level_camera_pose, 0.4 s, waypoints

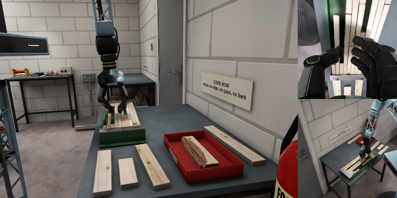R -161 232 859, 6 100 1, 98 -6 18, 18, tips 0 -21 176, 30 21 178, 0 21 178, -30 21 178. Camera 336, -1 22 97, 100 3 0
R460558465506600501598494518018t500500500i500500500m500500500r500500500

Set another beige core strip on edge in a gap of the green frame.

R460556465506600501598494518051t500482500i500516500m500516500r500516500
